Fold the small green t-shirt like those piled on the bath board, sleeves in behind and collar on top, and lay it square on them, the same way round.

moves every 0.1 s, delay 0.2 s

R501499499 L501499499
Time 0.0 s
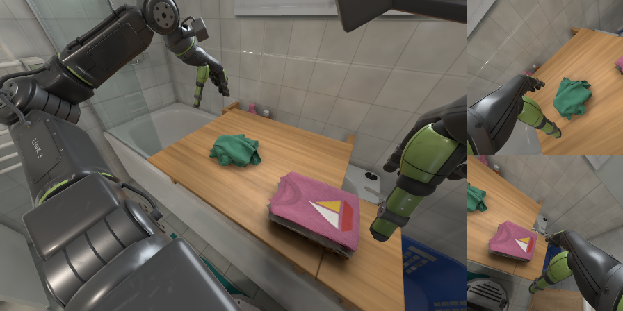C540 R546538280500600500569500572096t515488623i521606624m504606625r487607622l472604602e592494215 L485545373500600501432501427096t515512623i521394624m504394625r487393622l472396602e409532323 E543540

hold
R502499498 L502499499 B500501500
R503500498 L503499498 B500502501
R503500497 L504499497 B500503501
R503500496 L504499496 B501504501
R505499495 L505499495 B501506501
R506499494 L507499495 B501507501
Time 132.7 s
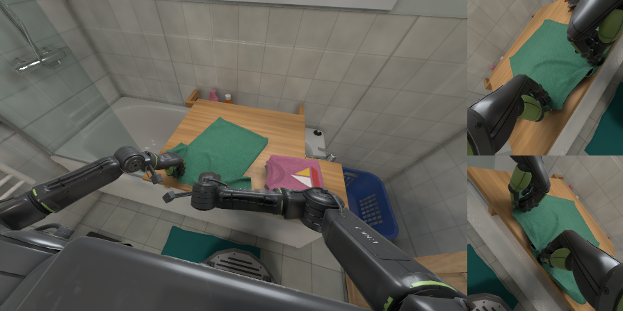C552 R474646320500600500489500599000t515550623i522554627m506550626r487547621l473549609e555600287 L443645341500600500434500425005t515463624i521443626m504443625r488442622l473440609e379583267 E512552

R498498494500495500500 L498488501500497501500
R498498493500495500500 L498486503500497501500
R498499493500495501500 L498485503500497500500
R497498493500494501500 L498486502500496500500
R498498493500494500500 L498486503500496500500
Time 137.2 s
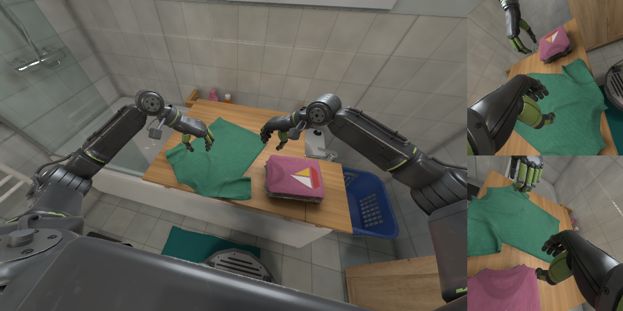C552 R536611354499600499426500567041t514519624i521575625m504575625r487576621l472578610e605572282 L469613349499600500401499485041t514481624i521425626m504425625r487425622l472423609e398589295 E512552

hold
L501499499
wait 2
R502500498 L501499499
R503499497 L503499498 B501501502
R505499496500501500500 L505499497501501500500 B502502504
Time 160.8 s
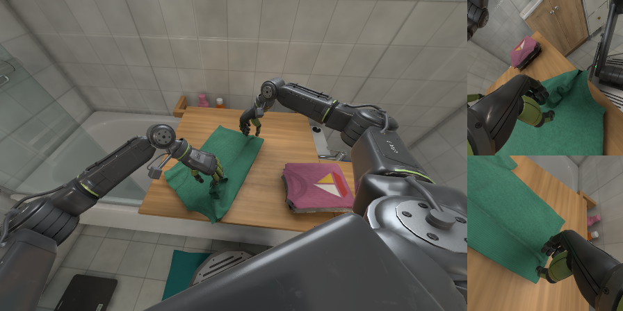C552 R518625381521597490411523539032t515523624i521570626m504570625r488571622l473572610e584570325 L477625321502600499401502513032t516477624i521430625m504430625r487430622l472428609e404585272 E478552

R489484501503502506500 L500483501500487500500
R488485501503502506500 L500484502500487500500
R488486501503502506500 L501484502500487500500
R488487501503502506500 L501486501500487500500
R489489500503502505500 L501488501500488500500
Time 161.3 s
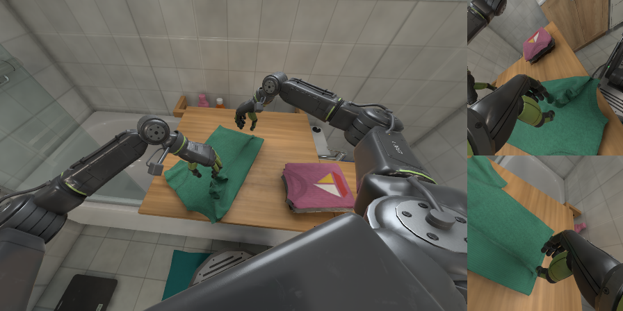C552 R512618383509599496411510544032t515523624i521570626m504570625r488571622l473572610e586569324 L477616323500600500400500491032t516477624i521430625m504430625r487430622l472428609e401581272 E478552

R490490500502502505500 L501490501500489500500
R492493500502501504500 L501493501501492500500
R494495500 L500495500501495500500
R497498499501501501500 L499497499500497500500
hold
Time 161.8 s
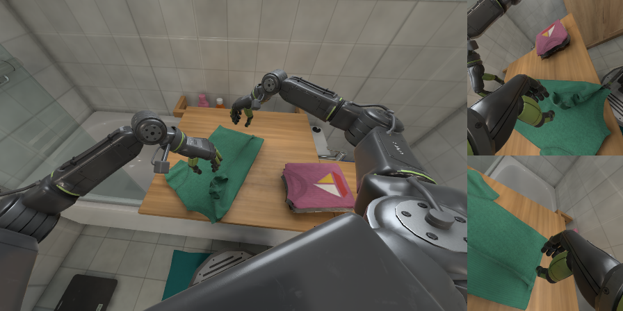C552 R507613384501600500411501546032t515523624i521570626m504570625r488571622l473572610e586569324 L477611324500600500404500472032t516477624i521430625m504430625r487430622l472428609e399579271 E478552

R500499498500500500500
hold
R499498499 Lt500499500
L501499499500498500500i500501500m500501500
R498499500 L501499499500495500500i500499500m501500500r500501500l500501500
R496499501 L502499498500491500500t500494499i500502500m500501500
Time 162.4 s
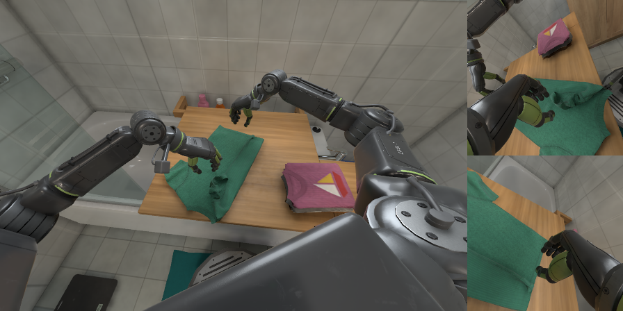C552 R506613384500600500412500547032t515523624i521570626m504570625r488571622l473572610e586569324 L477611324500600500405500470031t516476624i521430625m504430625r487430622l472428609e399578271 E478552

R495499501 L502500498500488500500t499498500i500503500m500503500r500503500l500503500
R494499501 L503500498500485500500t500492498i500504499m500502499
R493499502 L503499498501483500500t500499500i500503500m500503500r500503500l500503500e498499499
R493500503 L504499498501482500500t500493499i500503500
R494500503i500501500m500501500r500501500l500501500 L504500498500482500500t500501501m500503501r500502500l500502500
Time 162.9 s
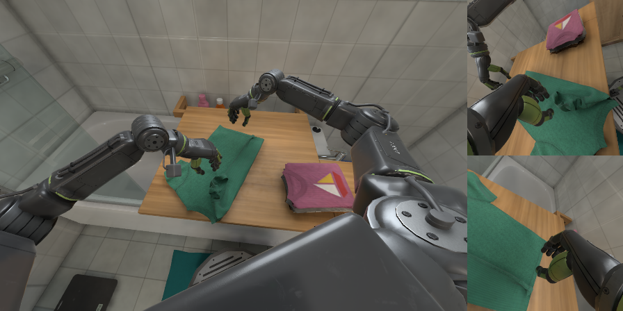C552 R504613385500600500412500547032t515523624i521570626m504570625r488571622l473572610e584569325 L479611324500600500413500451023t515471624i521433625m504432625r487432622l472430609e398579270 E478552

R493500502500499500500 L504501498500483500500t500493498i500504499m500502499
R493500502 L504500498500483500500t500501501i500502500m500503500r500503500l500503500
R493500502 L504500498500482500500t500495498i500503499m500502499r500502500
R493500502t500499501 L505501498500482500500t500502502i500501501m500503501r500503500l500503500
R493500502 L504501497500482500500t500494498i500503499m500502499
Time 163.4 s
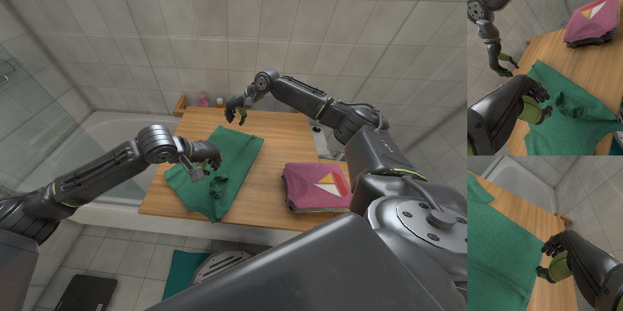C552 R501614387500600500411500546033t515523624i521571626m504571625r488571622l473573610e580570327 L481611323500600500433500425015t515467623i521437625m504436625r487435622l472433609e399580271 E478552

R493500503t500499500 L504501497500482500500t500501502i500501501m500502501r500502500l500502500
R493501503 L504501498500483500500t501493498i500504499m500502499
R493501502r500501500l500501500 L505501498501483500500t500502502i500501501m500502501r500502500l500502500
R493501502501499500500 L505501497501482500500t500494498i500503499m500502499r500502500
R493501502 L505501497500482500500t499503501i500500501m500502500r500502500l500502500
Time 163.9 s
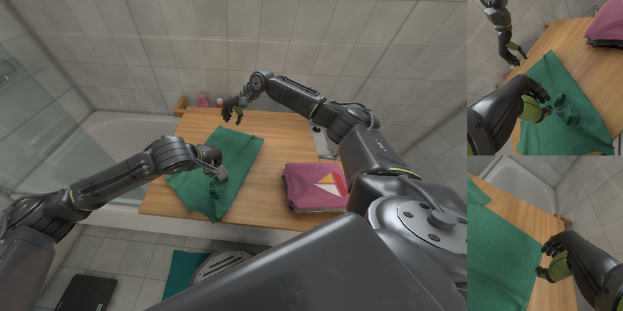C552 R497615389500600500411500546034t515522624i521571626m504571625r488571622l473573610e576570328 L484612323500600500461500408008t516463623i521441625m504439625r487438622l472436609e404583273 E478552

R493501502 L505502497500483501500t500495498i500502499
R493501503i500501500m500501500 L506502497500483501500t500503502i500500501r500502500l500502500e518503509
R493501503500499500500 L506502497500482500500t500496499i500502499e519503509
R493502502 L506502497500482500500t500502502i500500501m500501501
R493502502 L507504496500482500500t500495498i500503499m500502500r500501500
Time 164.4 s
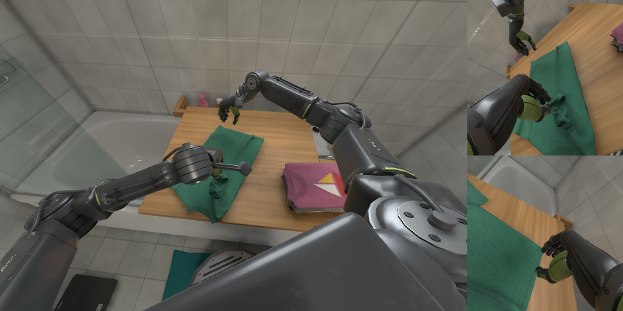C552 R493616391500600500411500545034t515522624i521572626m504571625r488572622l473574610e572571329 L487614322500600500493500400005t515462624i521442625m504441625r487441622l472439609e413586277 E478552

R493502502t500499500l500501500 L508504495500483500500t500502501i500500501m500502500r500501500l501501500e520500508
R493503502500499500500 L508505495500483500500e518492511
R493503503 L506505496500483501500m499500500r500501500l500502500e518491511
R492504503 L506506496500482501500t500496499i500502499m500501500r500501500e518493510
R493504503i500501500m500501500r500501500 L505506497500482500500t500495500i500506500m500504500r500505500l500504500e518493509
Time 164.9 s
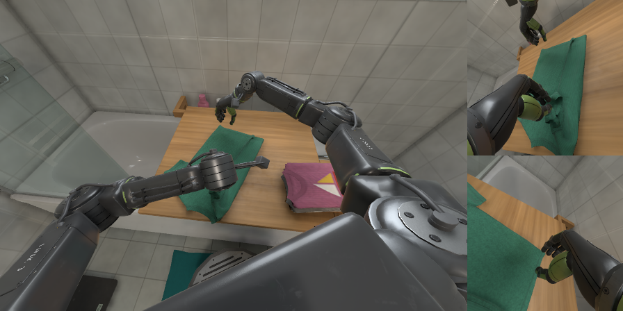C552 R490618392500600500410500543035t515522624i521572626m504572625r488572622l472575610e567572331 L491617320500600500526500403004t515462624i521443626m504443625r487443622l473441609e423587281 E478552

R492504502501499500500 L505507497500482500500m500505500r500505500l500504500e517493508
R492504502t500499500 L504508497500483500500i500505500m500505500r500505500l500504500e515485510
R492505503 L503508497500483500500t500496499i500504499m500501500l500503500e513478512
R492507503500499499500 L501509498500483500500t502484494i499510496m500503498e512480511
R491508503 L500512498500489500500t502479491i499512495m500504497e509492505
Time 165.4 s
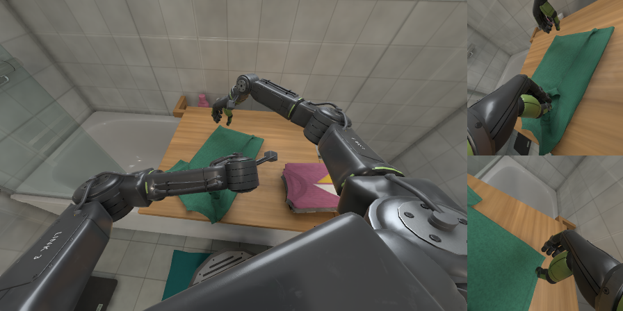C552 R486621394500600500409500543037t515521624i521573626m504573626r488573622l472575610e562573331 L493621319500600500556500417000t515459625i521448626m504448625r487448622l472446609e432582286 E478552

R490508504500499500500 L499514499500495500500t501489496i499507497m500502499e504502500
R490508504 L499516499t501498500i500504499m500500501
R491509503501499500500 L499517499t501499500i500503499
R494507501 L499514499t501498499
R496505500 L498509499
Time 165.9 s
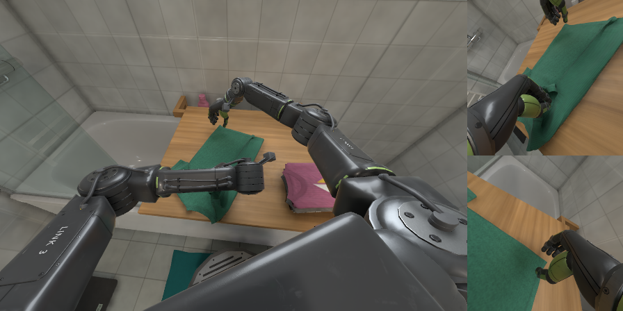C552 R481627397500600500409500541037t514521624i521573626m504573626r488573622l472575610e552574332 L494630319500600500567500426000t514457624i521448626m504449625r487449622l472447609e436580288 E478552

R498502500500500500500 L499504499i500504499r500504500l500502500
Lt502484494i499511496m501504498l500504500
Lt504470486i498518492m501507496
Lt506465480i497521489m501509495
Lt506467481i497521489
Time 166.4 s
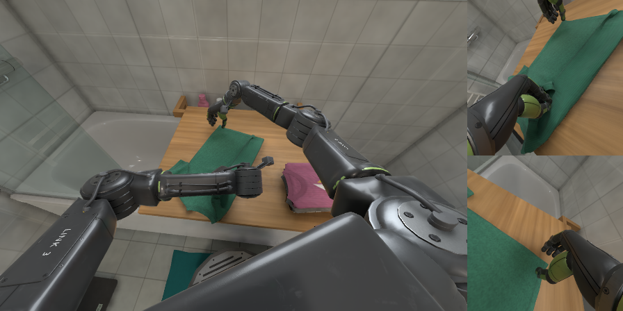C552 R480629398500600500409500541037t514521624i521573626m504573626r488573622l472575610e550575332 L493633319500600500567500426000t514454623i522449626m504449625r487452622l472450609e436581287 E478552

hold
hold
L497499500
L495499501
L492499503
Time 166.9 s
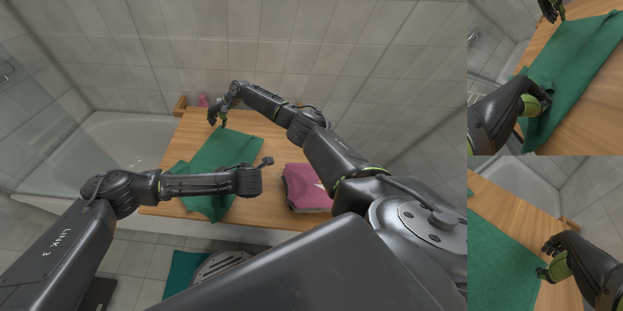C552 R480629398500600500409500541037t514521624i521573626m504573626r488573622l472575610e550575332 L493633319500600500567500426000t514451622i522449625m504449625r487453622l472451609e436581287 E478552

L490499504
L488499505
L486499506
L486499506
L485499506
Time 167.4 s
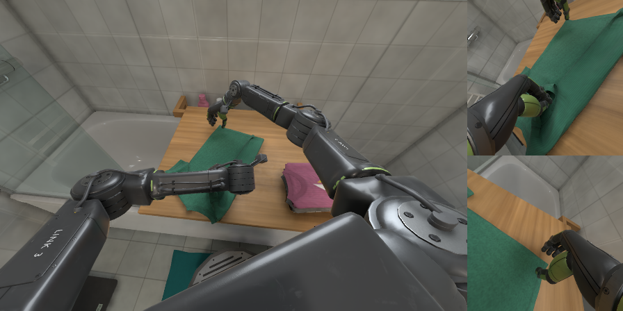C552 R480629398500600500409500541037t514521624i521573626m504573626r488573622l472575610e550575332 L489633322500600500567500426000t514451622i522449625m504449625r487453622l472451609e432581287 E478552

L486499506
L486499506
L485500506e489494499
L485500507
L485499507
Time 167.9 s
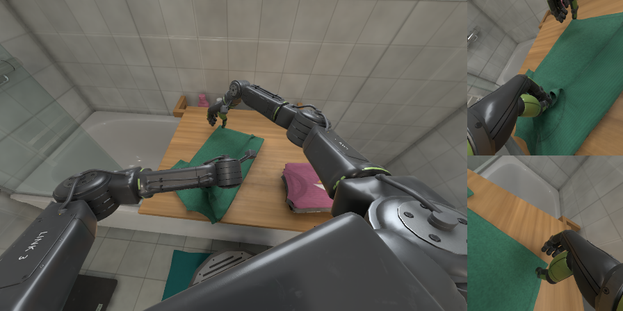C552 R480629398500600500409500541037t514521624i521573626m504573626r488573622l472575610e550575332 L481633326500600500567500426000t514451622i522449625m504449625r487453622l472451609e426579286 E478552

L485499507
L485499507
L486499507
L486499506
L486499504
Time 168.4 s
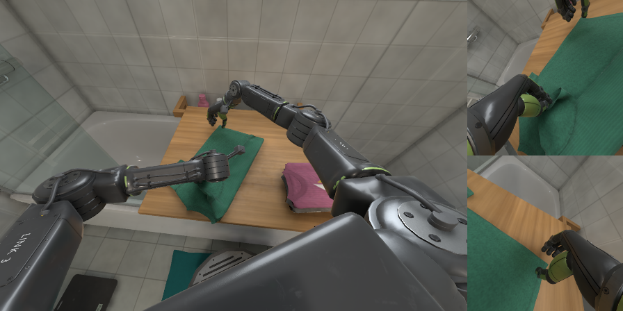C552 R480629398500600500409500541037t514521624i521573626m504573626r488573622l472575610e550575332 L473633330500600500567500426000t514451622i522449625m504449625r487453622l472451609e420577284 E478552

L487498503500499500500
L488496502
L488493502500498500500
L489490502
L490487502501498500500
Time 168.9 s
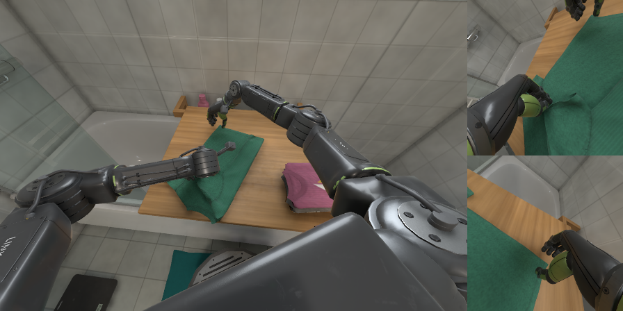C552 R480629398500600500409500541037t514521624i521573626m504573626r488573622l472575610e551575332 L466632333500600500568500427000t514451622i522449625m504449625r487453622l472451609e414575282 E478552

L490486501e493489500
L491486501500498500500e494490500
L492486501t505475486i497518492m501508496r500496500l500496500e495492500
L495489500
L497492499500499500500r500497500
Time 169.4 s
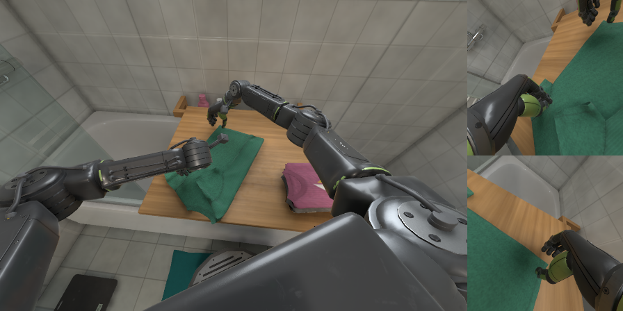C552 R480629398500600500409500541037t514521624i521573626m504573626r488573622l472575610e551575332 L461625334500600500570500429000t514451622i522449626m504449625r487452622l472450609e411571282 E478552

L498495499t504483492i498515494m500506497
Lt503490495i500510496m499504498
Lt502497498i501507498m499502500
Lt501503499i502503499m499500500
hold
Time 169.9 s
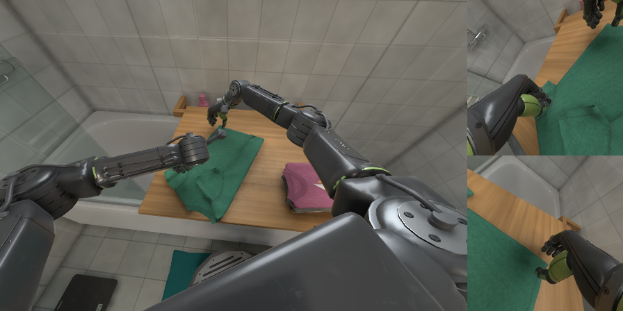C552 R480628398500600500409500541037t514521624i521573626m504573626r488573622l472575610e551575332 L460623334500600500571500430000t514453623i522448626m504448625r487449622l472447609e410570282 E478552

Li500501500
Lt501498499
L498498500t501499500i501496501m500499500r500499500l500499500
L495498501t501504500i500495501m500497500r500497500l500497500
L490498502t501510501i501492501m500492501r500492500l501493500
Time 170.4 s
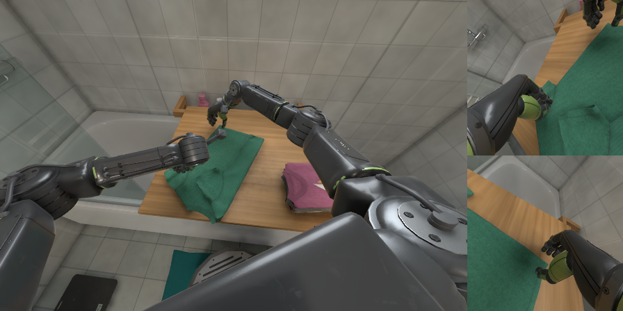C552 R480628398500600500409500541037t514521624i521573626m504573626r488573622l472575610e551575332 L460623334500600500571500429000t513457622i523450626m503448625r487449622l472447609e410570282 E478552

L487498503t501507501i500493501m500496500r500495500l500495500
L484498504t501512501i500485501m500490500r500492500l501492500
L483498505t500503501i500490501m501498500r500497500l500496500
L481498506t500511501i499490499m501489500r500491500l500491501
L481498506t500502501i499497499m500498500r500496500l500496500
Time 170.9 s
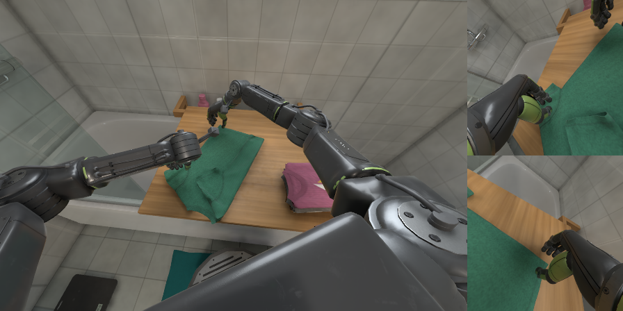C552 R480628398500600500409500541037t514521624i521573626m504573626r488573622l472575610e551575332 L453622337500600500571500429015t514469624i522439627m503438626r487440622l473438609e406569280 E478552

L483498505t501510500i499490499m500490500r500490500l500489500
L485497504t501501500i500497500m500499500r500497500l500497500
L488498503t501507500i500491499m500492500r500491500l500491500
L492498502i500495499
hold
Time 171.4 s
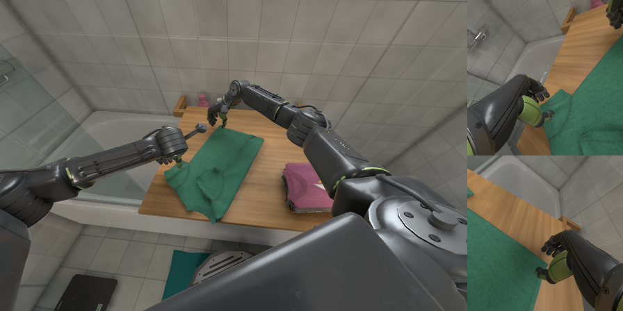C552 R480628398500600500409500541037t514521624i521573626m504573626r488573622l472575610e551575332 L445622340500600500571500429030t515476624i521431626m504431626r487431622l472428609e401568277 E478552

hold
L499499499r500499500
hold
hold
R500499498 L500500499
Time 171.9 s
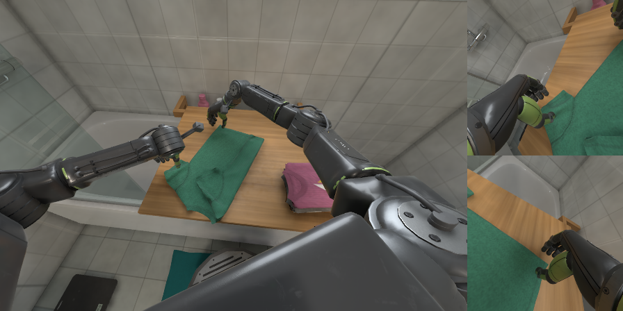C552 R480628398500600500409500541037t514521624i521573626m504573626r488573622l472575610e551575332 L444622340500600500571500429039t515480624i521426625m504426626r487426622l472423609e400568276 E478552

R500500499 L500502499
R500502499 L499505500500499500500
R499503498 L498507501500498500500e502501501
R499504498 L498509501500498500500
R500504499 L497509501500497500500
R500505499 L497510501500497500500
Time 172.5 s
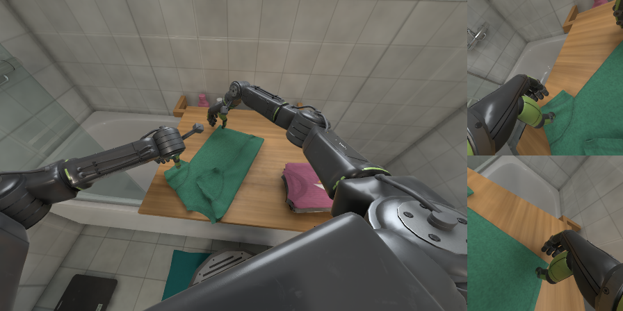C552 R480630398500600500409500540037t514521624i521573626m504573626r488573622l472575610e550575331 L443624340500600500572500430039t515480624i521426625m504426626r487425622l472423609e401568276 E478552

R500505499 L497510501500497500500
R500504499 L498510502500498500500
R500504499 L498510502501498500500
R499505498 L497511501501497500500
R499505498 L496511501500497500500
